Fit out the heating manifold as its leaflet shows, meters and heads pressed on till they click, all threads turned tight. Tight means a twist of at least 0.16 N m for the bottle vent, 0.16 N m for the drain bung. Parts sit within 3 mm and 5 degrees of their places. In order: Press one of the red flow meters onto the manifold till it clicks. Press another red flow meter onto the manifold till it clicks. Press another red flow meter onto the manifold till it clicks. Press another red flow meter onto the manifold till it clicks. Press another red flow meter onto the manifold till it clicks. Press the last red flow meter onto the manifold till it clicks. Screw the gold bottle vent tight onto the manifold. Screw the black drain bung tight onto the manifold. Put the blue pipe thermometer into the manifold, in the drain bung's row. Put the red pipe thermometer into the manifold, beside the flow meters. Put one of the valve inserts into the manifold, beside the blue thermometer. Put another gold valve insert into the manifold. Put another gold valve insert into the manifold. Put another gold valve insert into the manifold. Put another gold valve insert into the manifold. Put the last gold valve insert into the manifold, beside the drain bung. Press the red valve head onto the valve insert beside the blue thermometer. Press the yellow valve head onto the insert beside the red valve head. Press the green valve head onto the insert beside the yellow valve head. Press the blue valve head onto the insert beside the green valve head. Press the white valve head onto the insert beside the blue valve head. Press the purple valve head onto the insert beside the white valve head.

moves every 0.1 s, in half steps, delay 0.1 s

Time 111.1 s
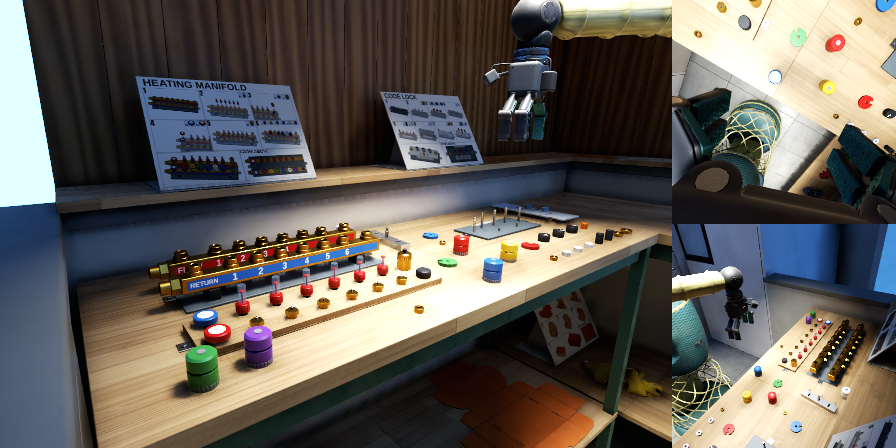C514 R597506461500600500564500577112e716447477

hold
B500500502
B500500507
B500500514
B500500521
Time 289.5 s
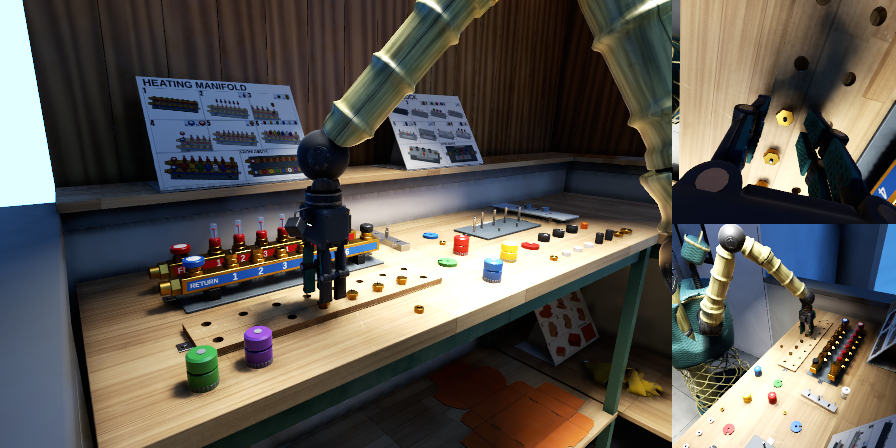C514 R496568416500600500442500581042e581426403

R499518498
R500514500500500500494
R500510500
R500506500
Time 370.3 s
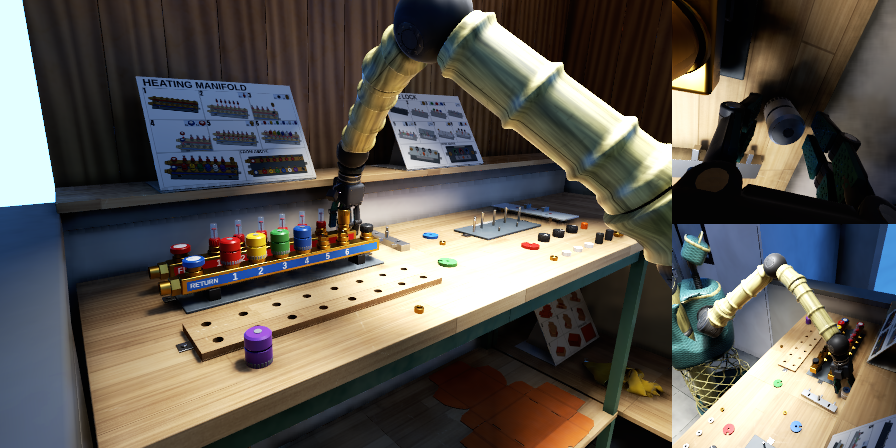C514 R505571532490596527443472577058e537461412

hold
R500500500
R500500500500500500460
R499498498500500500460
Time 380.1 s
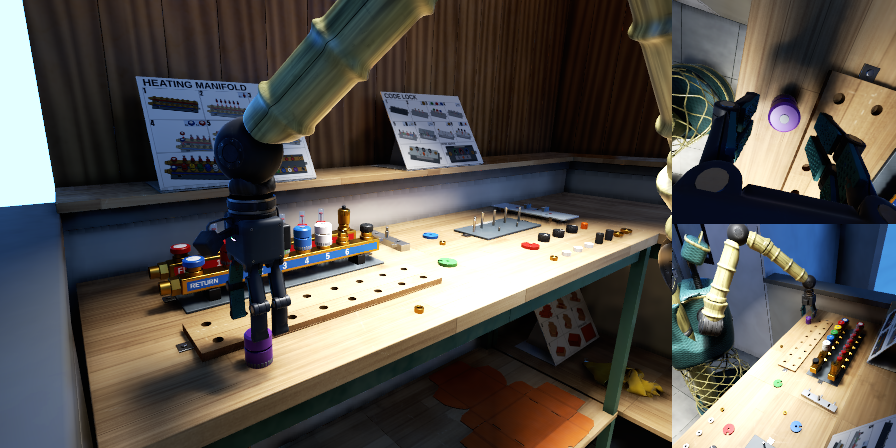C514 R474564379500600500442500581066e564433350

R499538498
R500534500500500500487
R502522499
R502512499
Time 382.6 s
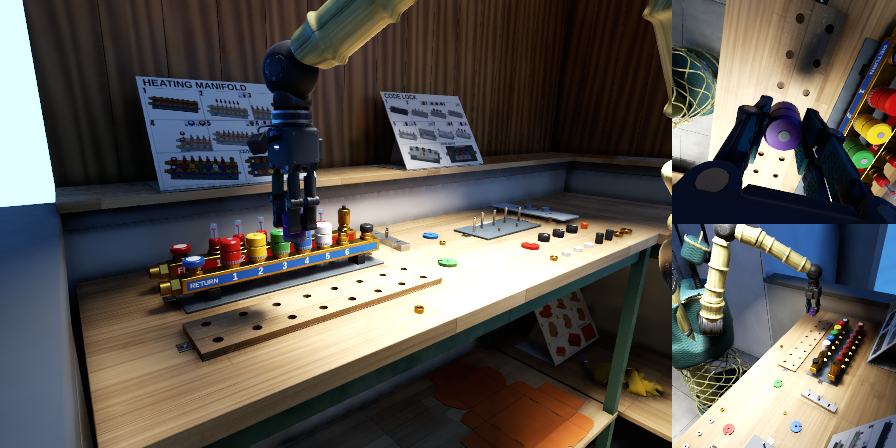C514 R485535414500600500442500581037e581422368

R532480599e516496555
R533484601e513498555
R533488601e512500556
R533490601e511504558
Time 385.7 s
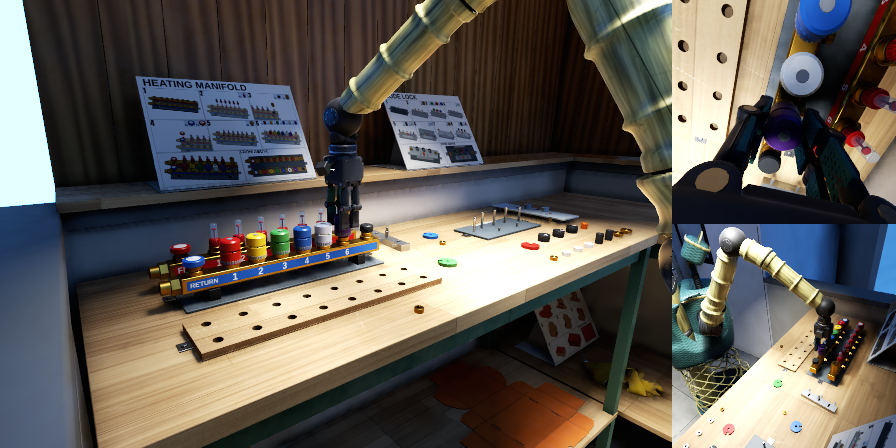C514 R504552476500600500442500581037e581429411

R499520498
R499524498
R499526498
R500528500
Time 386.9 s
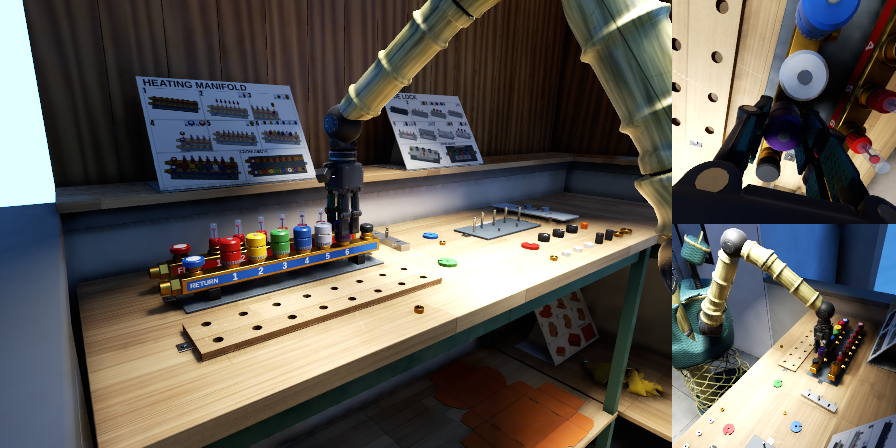C514 R504555477500600500442500581037e580430412

R499498498
R499502498500500500519
hold
hold
hold
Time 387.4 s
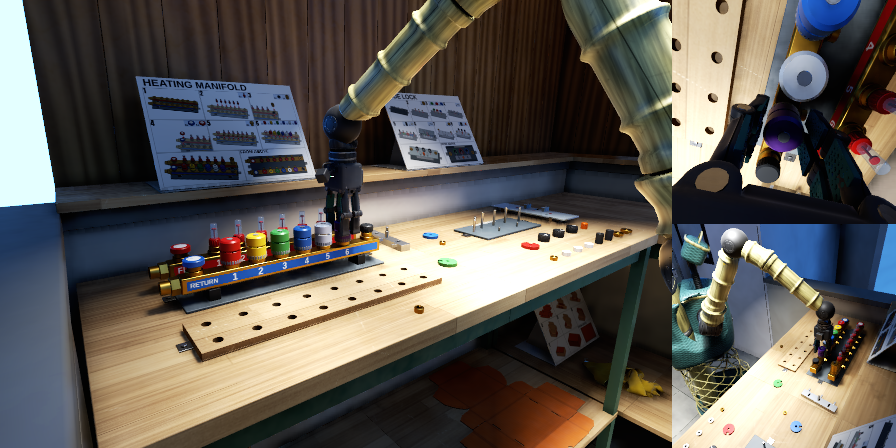C514 R504556476500600500442500581055e580430412

R502496499
R502478499
R501454497500500500504
R503428494e524480474
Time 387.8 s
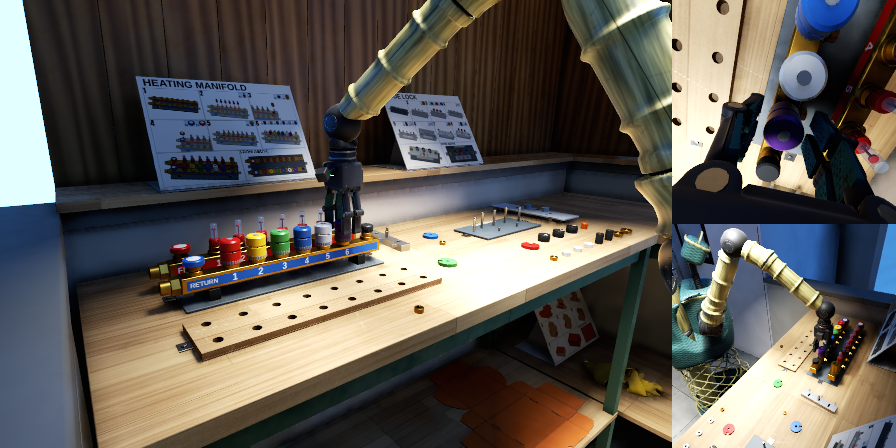C514 R504554477500600500442500581056e581430412

R506414490500500500509e532476467
R512412481e538474462
R521422469e540472454
R531446454e525474428
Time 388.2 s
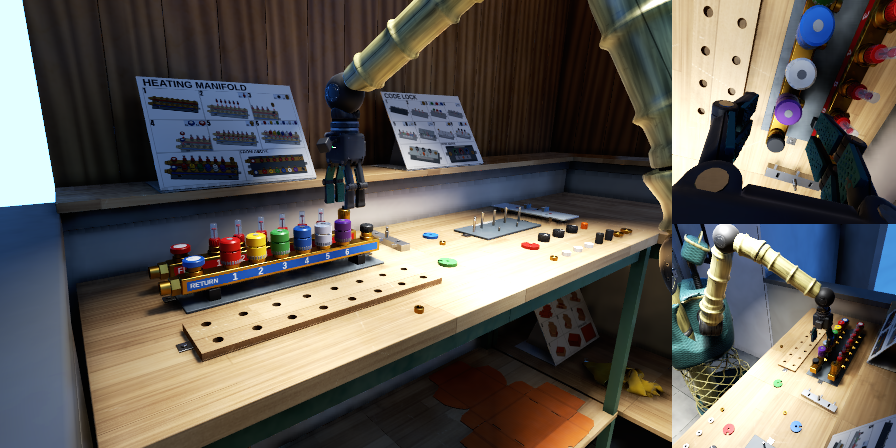C514 R506537474500600500442500582067e588425406

R536474447e502480408
R525502460e481492423
R511522480e470502453
R504524495e476504479
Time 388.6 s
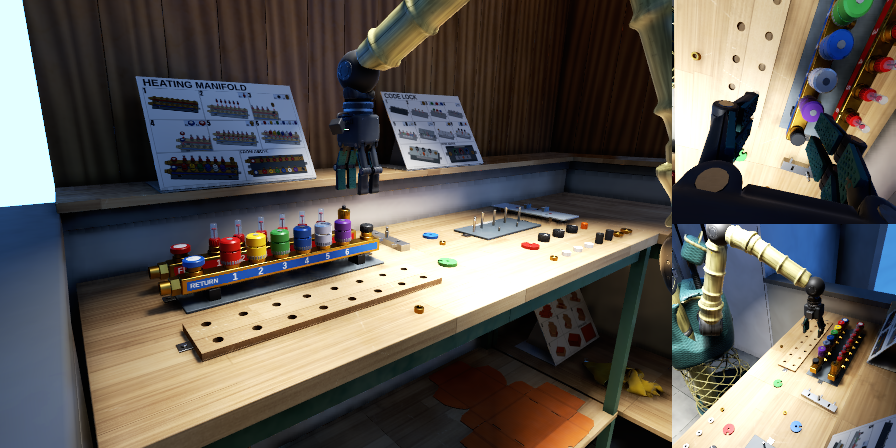C514 R512530465500600501442499581067e590420389

Re489502493
hold
hold
hold
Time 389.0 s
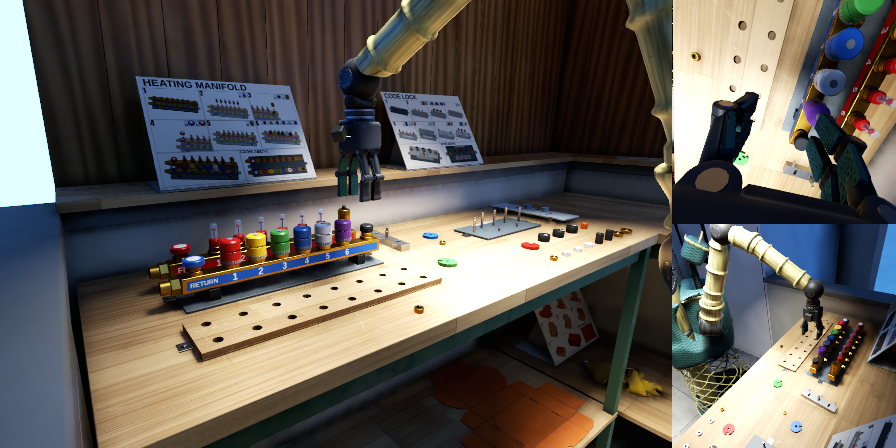C514 R513533464500600500442500582067e586421386

hold
hold
hold
hold
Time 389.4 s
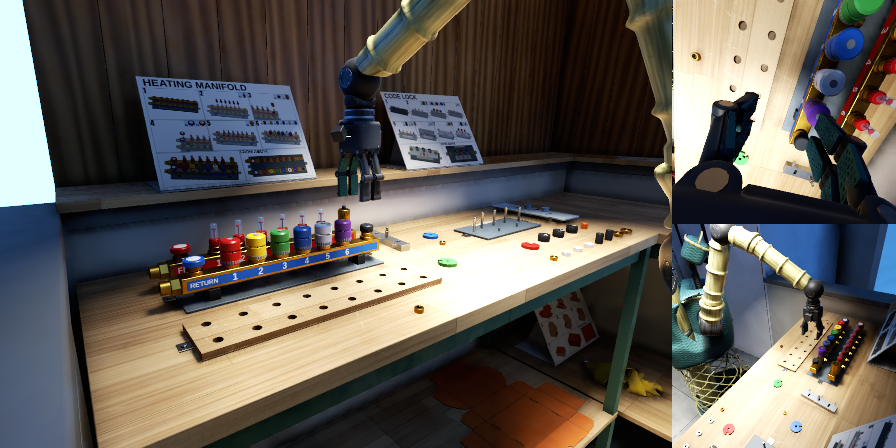C514 R513533464500600500442500581067e586421386

hold
hold
hold
hold
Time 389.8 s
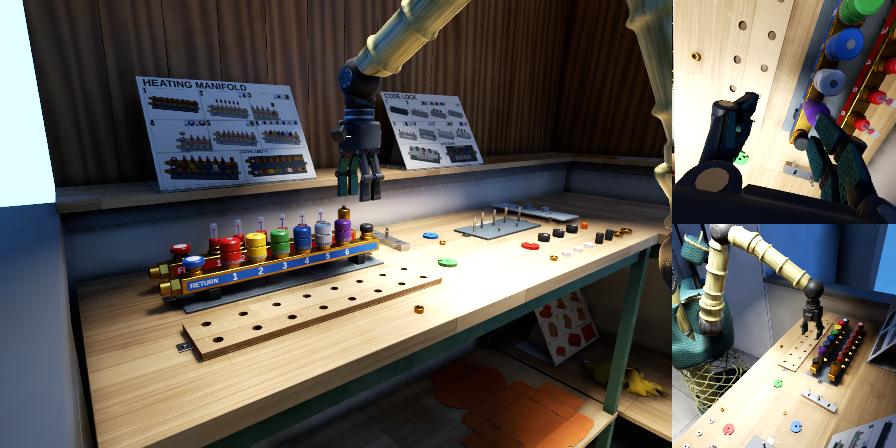C514 R513533464500600500442500581067e586421386

hold
hold
hold
hold
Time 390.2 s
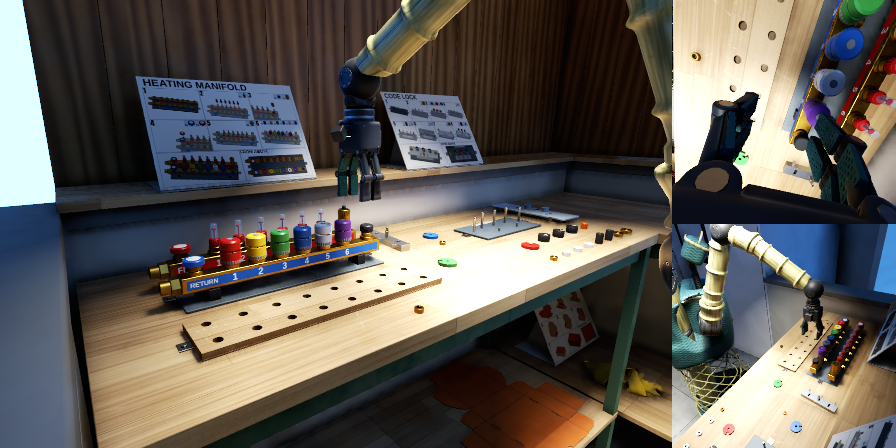C514 R513533464500600500442500581067e586421386

done
